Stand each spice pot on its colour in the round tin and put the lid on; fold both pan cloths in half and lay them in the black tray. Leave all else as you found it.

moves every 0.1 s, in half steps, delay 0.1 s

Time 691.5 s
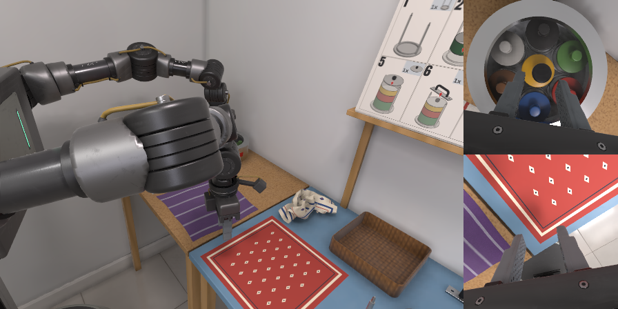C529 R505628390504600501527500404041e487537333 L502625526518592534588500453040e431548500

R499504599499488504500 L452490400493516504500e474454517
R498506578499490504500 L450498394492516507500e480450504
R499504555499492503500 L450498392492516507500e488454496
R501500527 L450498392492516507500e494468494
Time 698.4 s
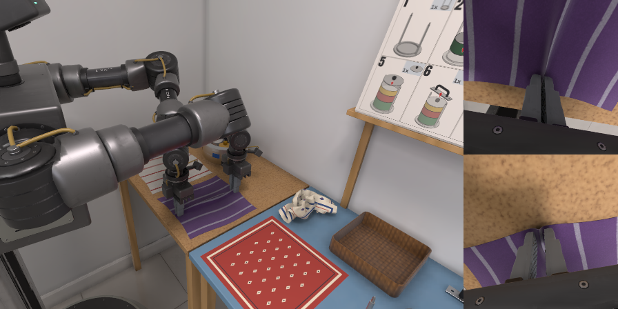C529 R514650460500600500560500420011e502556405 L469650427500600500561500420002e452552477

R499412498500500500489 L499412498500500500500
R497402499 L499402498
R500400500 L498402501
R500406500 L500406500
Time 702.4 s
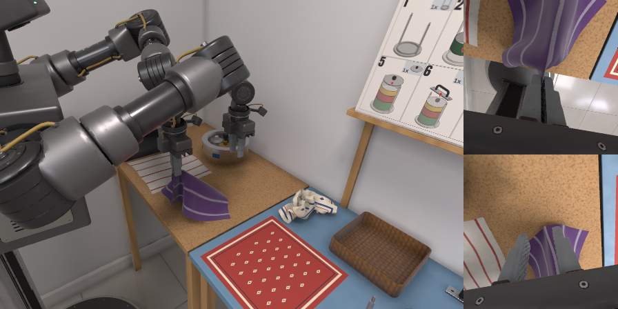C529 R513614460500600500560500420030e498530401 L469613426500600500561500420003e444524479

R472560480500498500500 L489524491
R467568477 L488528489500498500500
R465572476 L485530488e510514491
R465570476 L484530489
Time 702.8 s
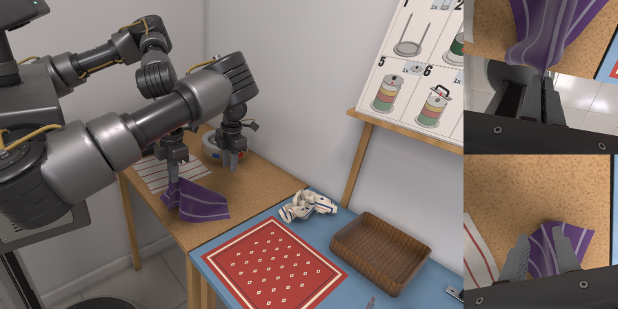C529 R507627456500600500561499421030e503536398 L466618424500600500561500421003e446527479

R465570476503498501500 L484528489
R470566480 L488524489500498500500
R480560485 L491516492
R491552492 L495508497
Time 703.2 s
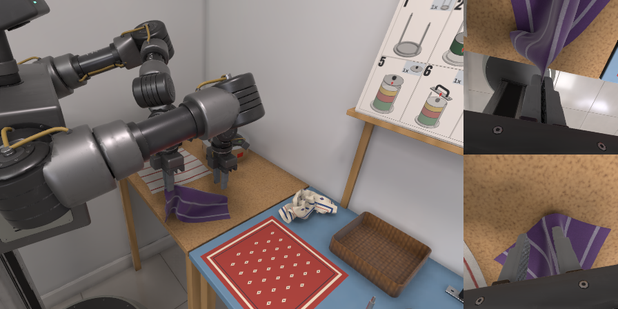C529 R500641451500600501562501421030e508545395 L463624422500600500562500421003e448530477

R495544497
R498536501
R500530500
R500522500
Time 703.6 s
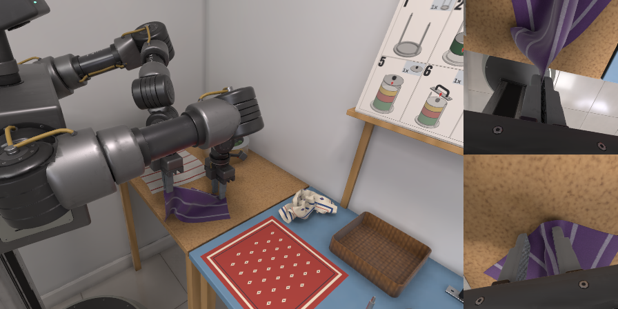C529 R499649451500600500562501421030e508552396 L463624422500600500562500421003e448531476

hold
hold
R500504500 L500502500
hold
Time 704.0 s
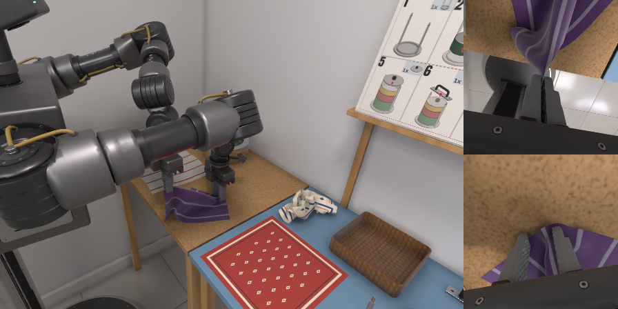C529 R500652451500600500562500421030e508554397 L463624422500600500562500421003e448531476

R500504500500500500490
R500504500500500500490 L500498500
R500504500500500500490
R500504500500500500490
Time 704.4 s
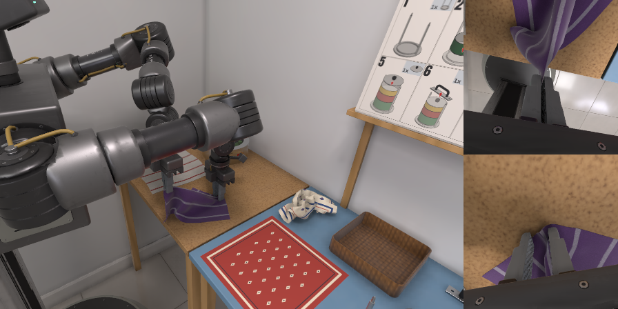C529 R500652451500600500562500421021e508554397 L463624422500600500562500421003e448531476

R500504500500500500490
R500504500500500500495
R500504500500500500495
hold
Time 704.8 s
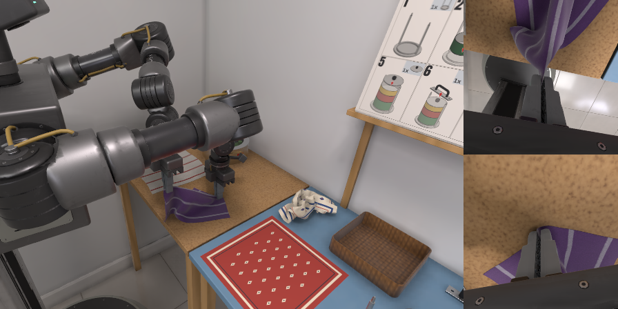C529 R500652451500600500561500421003e508554397 L463624422500600500562500421003e448531476

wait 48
R500498500
R503486501 L500498500
R508466506 L500496500
R511444509e494456500 L500494500
R514428510 L499494498
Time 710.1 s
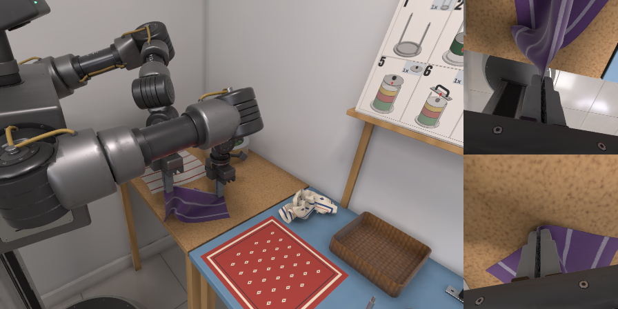C529 R500649451500600500562500421003e508551397 L463624422500600500562500421003e448531476

R515424512 L497494499
R515422512 L500494500
R515422512 L500492500
R514422510 L500484500
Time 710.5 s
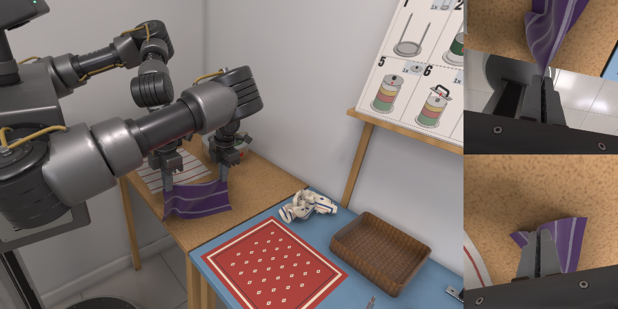C529 R503635453500600501562500421003e506540396 L463623422500600500562500421003e448530476

R509422508 L498466501
R504428505 L500456500
R501444502 L500456500
R500466500 L499468498
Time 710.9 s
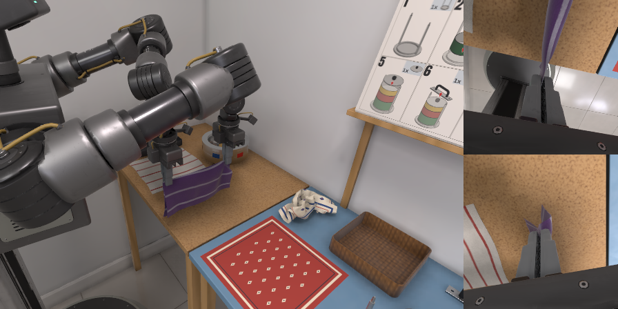C529 R506619455500600501562500421003e503531395 L463618422500600500562500421003e446526477

R503486501 L500484500
hold
R500500500
hold
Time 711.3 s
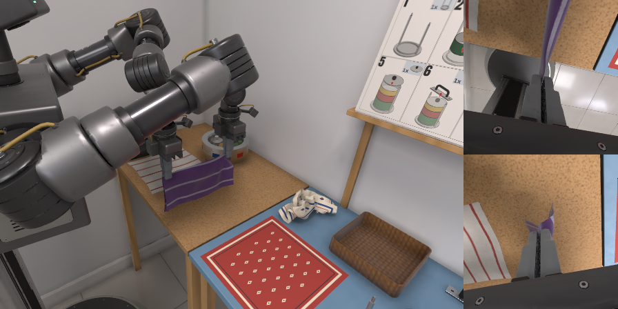C529 R506612455500600500561500421003e502528395 L463612422500600500562500421003e444523477

hold
hold
hold
hold
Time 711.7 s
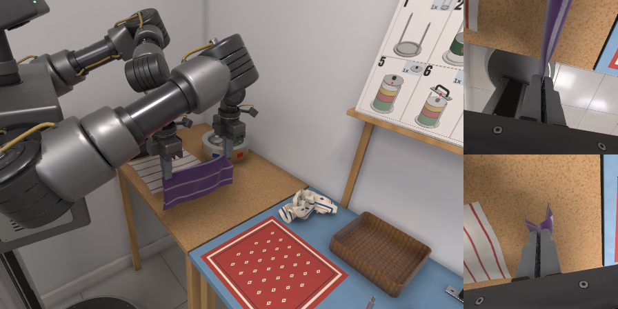C529 R506612455500600500562500421003e502528395 L463612422500600500562500421003e444523477

hold
hold
hold
hold
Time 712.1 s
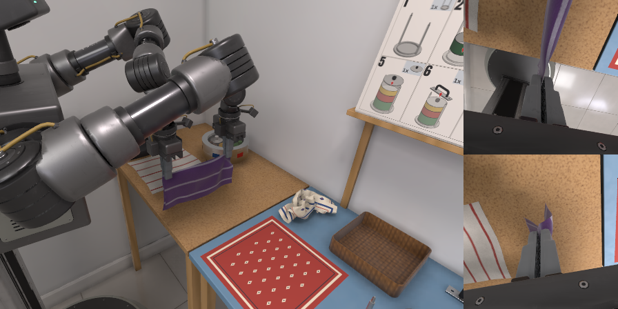C529 R506612455500600500562500421003e502528395 L463612422500600500562500421003e444523477

hold
hold
hold
hold
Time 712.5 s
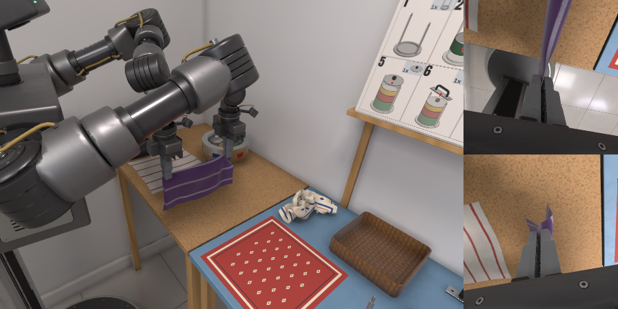C529 R506612455500600500562500421003e502528395 L463612422500600500562500421003e444523477

hold
hold
hold
hold
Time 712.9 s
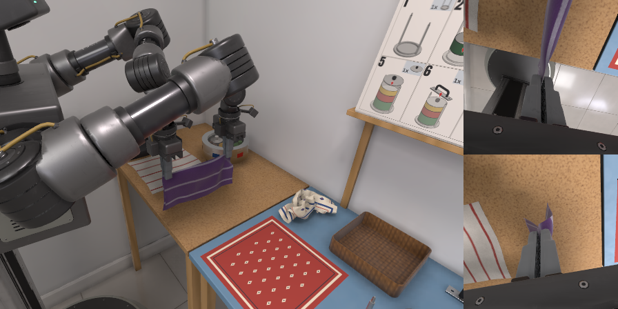C529 R506612455500600500562500421003e502528395 L463612422500600500562500421003e444523477

hold
B500500502
B500500511
B500500524
R497500503 B500500538
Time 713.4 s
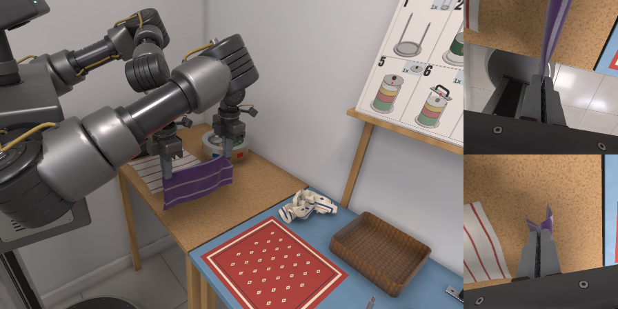C529 R505612456500600500562500421003e502528396 L463612422500600500562500422003e443523478

R496500506498498501500 B500500549
L497500503 B500500559
B499500566
R500498500 B499500571
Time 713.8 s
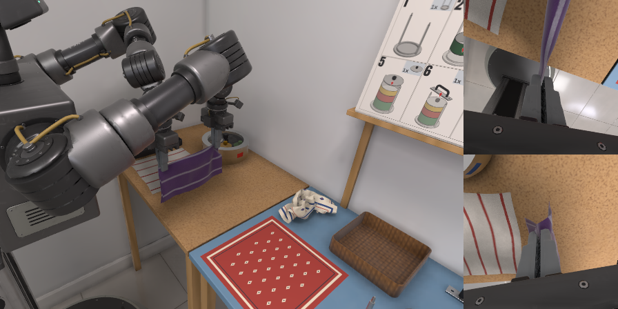C529 R494612474500600500574500432003e499528414 L457612434500600500573500432003e430523485

B499500575
B499500575
B499500572
R500500500 B500500567
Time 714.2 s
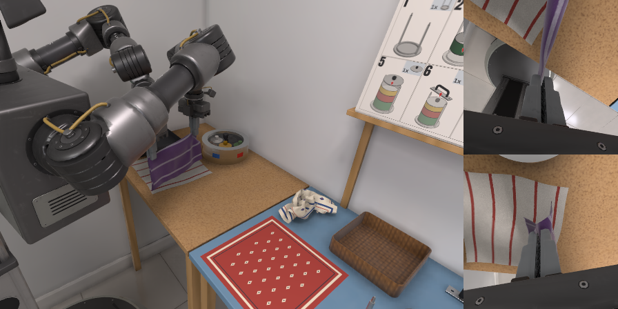C529 R471612496500600500587500450003e490528439 L444612449500600500586500450003e407523494

B499500560
B499500550
B499500540
R501498497 B499500527
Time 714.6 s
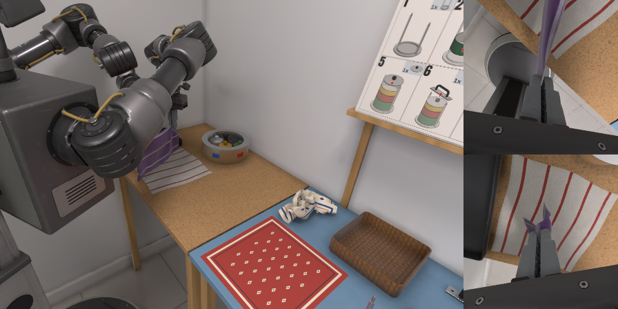C529 R450612511500600499594500467003e478528458 L431613460500600500594500466003e387523496

R504500499 B499500514
R506500498 L503500497
hold
hold
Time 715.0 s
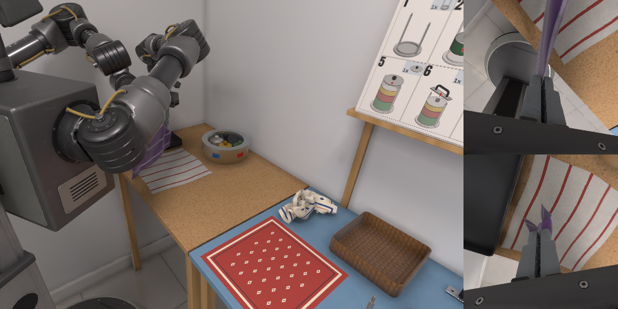C529 R443612514500600500596500472003e475528463 L427612462500600500596500471003e381523496

hold
hold
hold
hold
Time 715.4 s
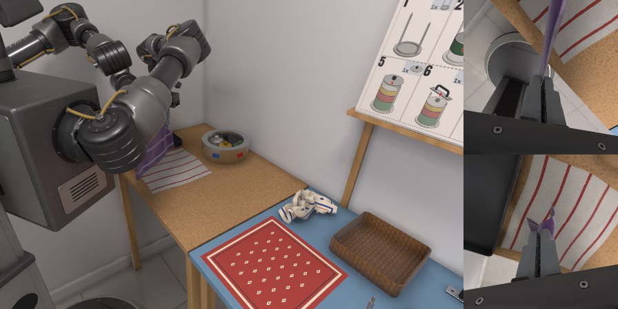C529 R443612514500600500596500472003e475528463 L428612461500600500596500471003e381523496

hold
hold
hold
hold
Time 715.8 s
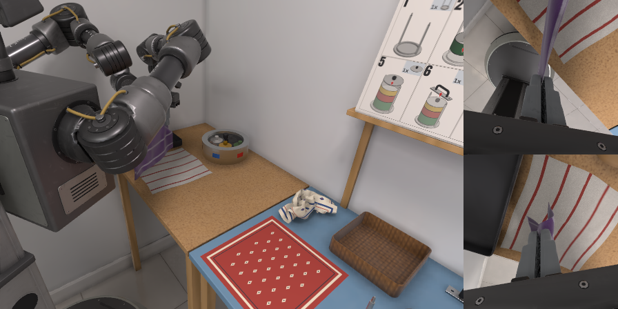C529 R444612514500600500596500472003e475528463 L428612461500600500596500471003e381523496

hold
hold
hold
hold
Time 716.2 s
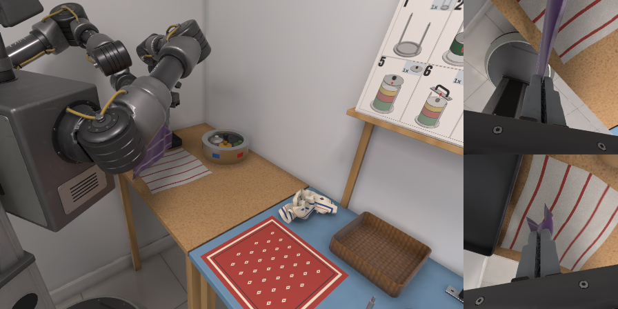C529 R444612514500600500596500472003e475528463 L428612461500600500596500471003e381523496

hold
hold
hold
hold
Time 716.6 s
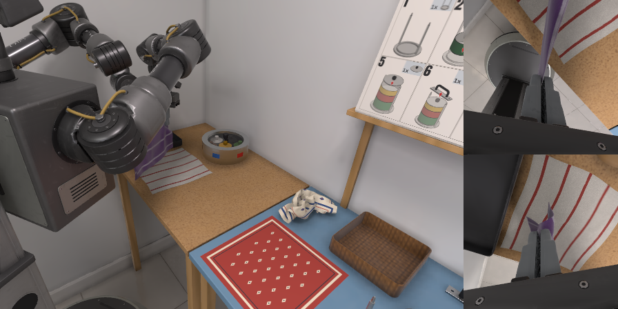C529 R444612514500600500596500472003e475528463 L428612461500600500596500471003e381523496

hold
hold
hold
hold
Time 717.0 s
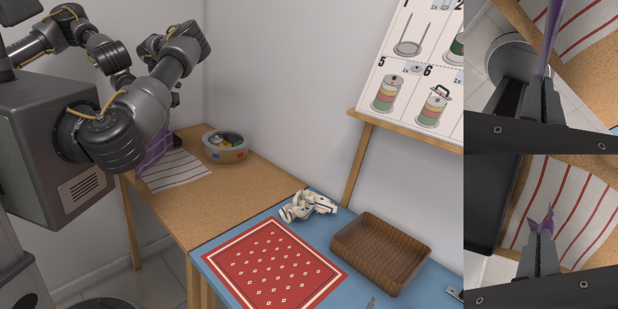C529 R444612514500600500596500472003e475528463 L428612461500600500596500471003e381523496

hold
hold
hold
hold
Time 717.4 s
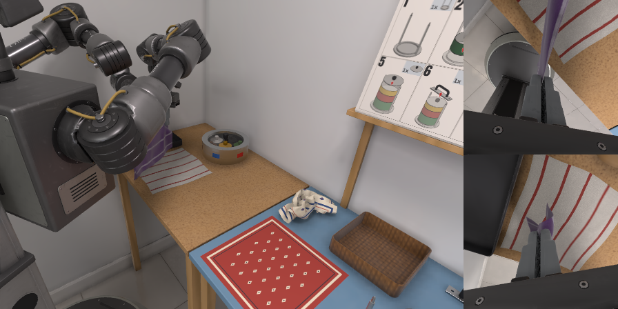C529 R444612514500600500596500472003e475528463 L428612461500600500596500471003e381523496

hold
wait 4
R499500503 L497500503
R497500516504506505500 L485500520504506505500e491482497
R492500534508512510500e499506503 L472500543508512510500e485466492
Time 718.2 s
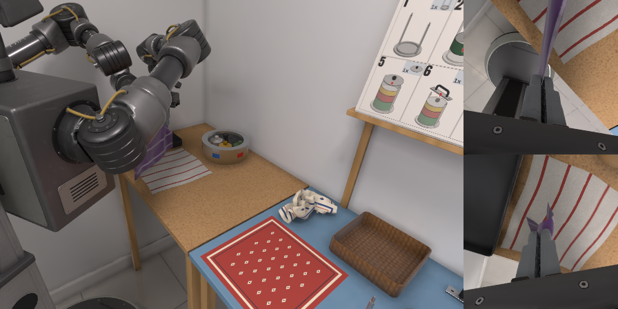C529 R444612514500600500596500472003e475528463 L428612462500600500596500471003e381523496

R488502552509518514500 L458500564509516514500e478466497
R483502564512520517500 L447500581512520517500
R483504569514522518500 L443502588513522519500
R483502569514522518500 L445502588513522519500e482468489
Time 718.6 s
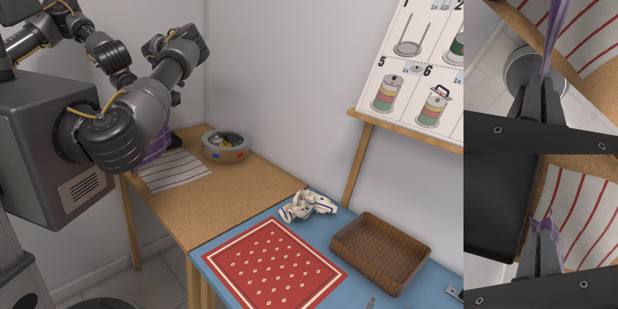C529 R441613524491599506591511461003e474531464 L419613474491599507591511461003e377517496

R482502567515522520500 L445500590513522521500e484464484
R483500564515522520500 L447498587514522518500e487478492
R483500563514522518500 L447500587514522518500
R479502564513522519500 L447500589514522518500
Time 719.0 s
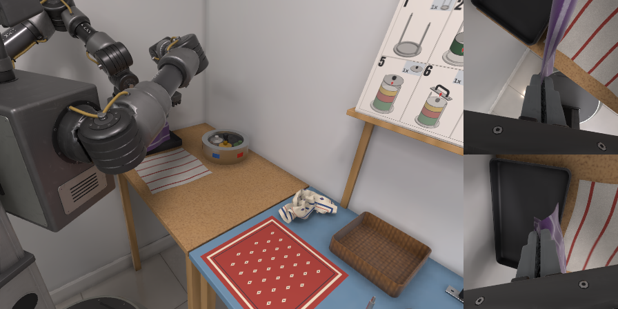C529 R438613538479596519581528449003e473538466 L408613493479596519581528448003e373512495

R479502564513522519500 L446500592513522519500
R481502563514522518500 L450500590513522519500
R480500561514524518500 L450500590514522518500
R480502559514522518500 L451502588514522518500
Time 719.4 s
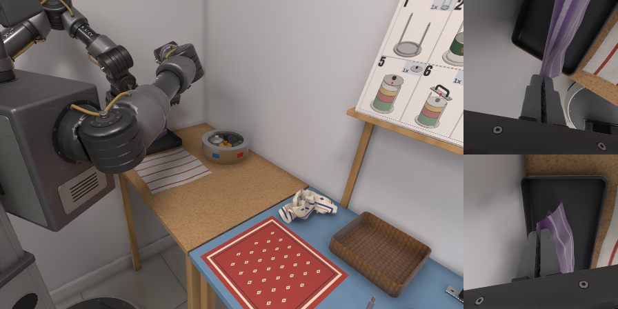C529 R433614552470590531568543440003e470544469 L397613512471590531567543439003e370512496

R480506555514520516500 L455506580514520516500e496508508
R482514546511518515500 L462514569511516515500e501512508
R489530529 L476530544507510508500
R496546512503504503500 L491546518503504503500
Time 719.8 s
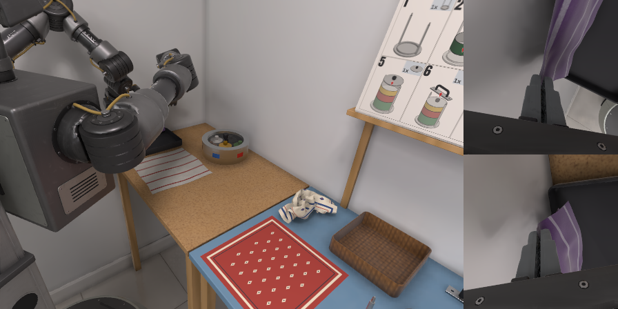C529 R429615563465583544552556435003e466552471 L387615529465583544552556435003e369514498

R506550494 L506552494
R520548477 L521548474
R530540463 L532542462
R532538458 L534538457
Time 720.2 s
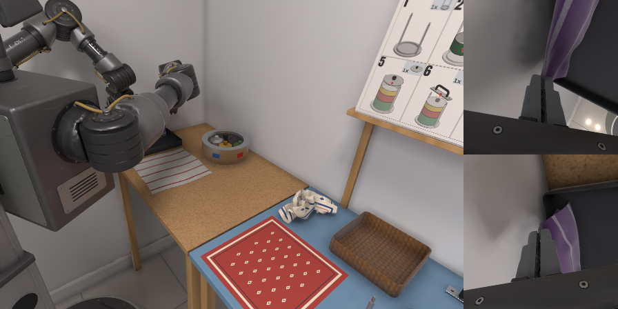C529 R430625563465582545550557435003e470558470 L387625530465582545550557435003e373521501

R532540458 L532540456
R527544462497500499500 L529544461497500499500e531542498
R525546467495500497500 L526548464496500495500e525544500
R523548469494500496500 L523548469494500496500
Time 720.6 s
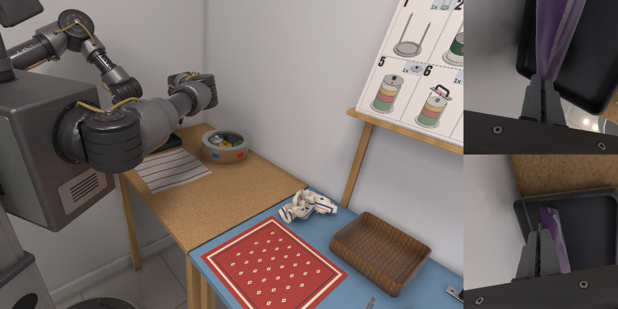C529 R437634554466582545550557435003e484563466 L394633521465582545550557435003e381530499

R520542472494500496500 L520544472494500496500
R516536478494500496500 L518538477494500496500
R513536483494500496500 L513536483494500496500
R509532489494500496500 L508532487494500496500
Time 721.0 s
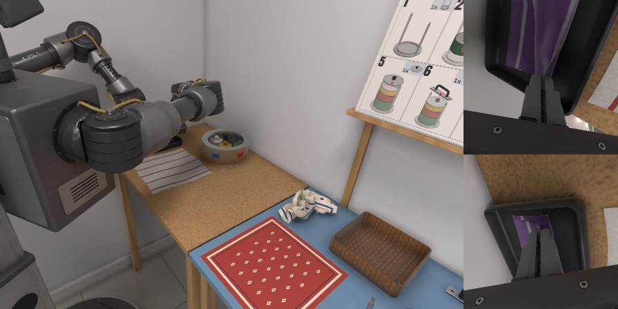C529 R441643548468585542552553433003e488567464 L399643515468585541552553433003e385537499

R504518492 L504520492
R501506496
hold
hold
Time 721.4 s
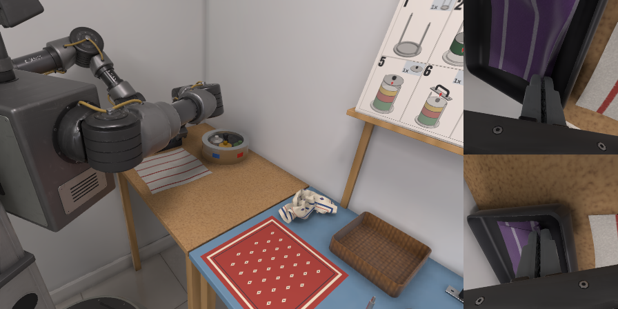C529 R443647547470587540553550431003e488569464 L400647513469587539553550432003e386540500

hold
R500500500500500500513 L500500500500500500513
hold
R500498500
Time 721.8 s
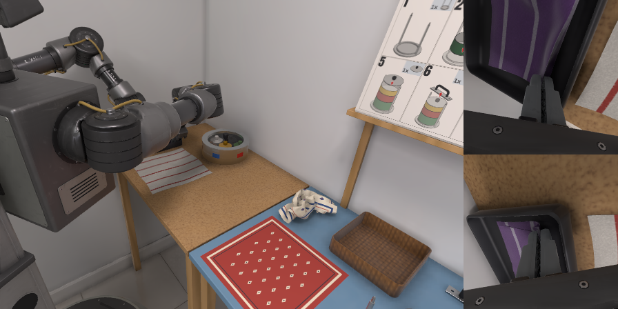C529 R443647546470587540553550431003e488569464 L400647513469587539553550432003e386540500

hold
R500496500 L500496500
R504478494 L504478494
R512456485e525462492 L510456486
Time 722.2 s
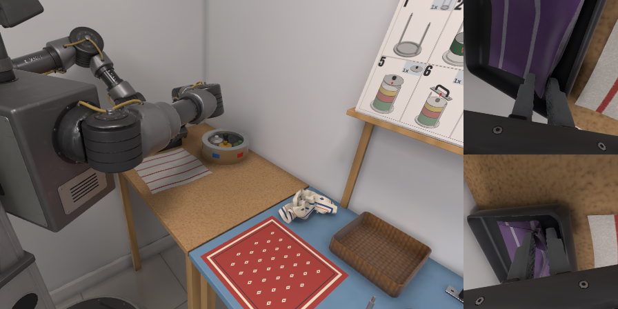C529 R443647546470587540553550431016e488569464 L400647513469587539553550432016e386540500

R520440472494500496500 L520440472494500496500
R529436459487500492500 L529434459488500489500
R541442446479500486500 L539440447480500483500
R553454436472500480500 L549454438475502481500
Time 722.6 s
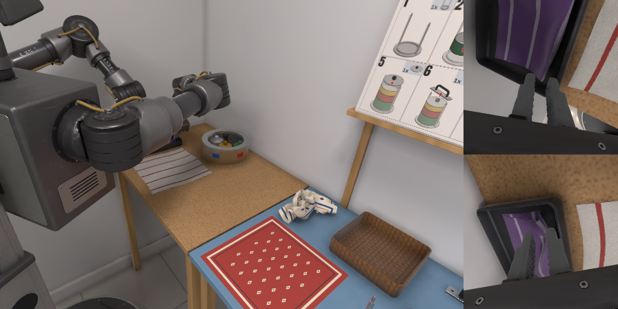C529 R447636541472589536554546429016e492559462 L404636508473589536555545430016e384531498

R563484424469500477500 L560484427470502480500
R570514418469502477500 L567514421470502478500e493516511
R572528419470502478500 L567530423470502478500e498532513
R568528425472502480500 L563530429472502478500
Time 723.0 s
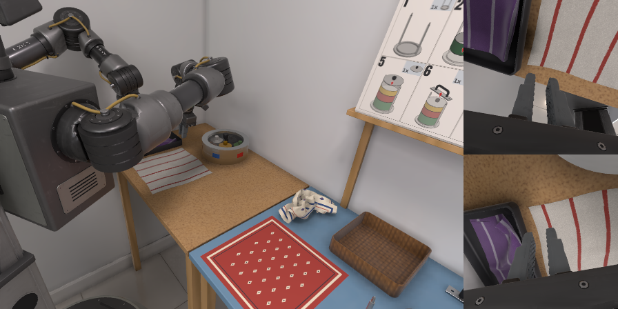C529 R459632526487598518559522422016e495549460 L416631493487598518559522422016e380528500

R552522441475502483500 L548522442477500482500
R536516456483500487500e492486503 L532516458484500489500
R520508477491500492500 L516508478491500492500
hold
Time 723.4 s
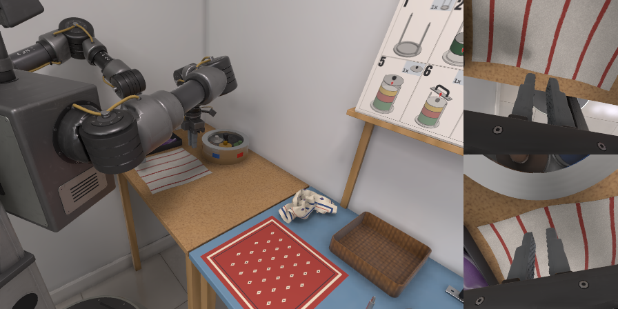C529 R470636514498600503559503420016e495548459 L426636481498600503560503420016e380535502

L502500499
hold
L500502500
hold
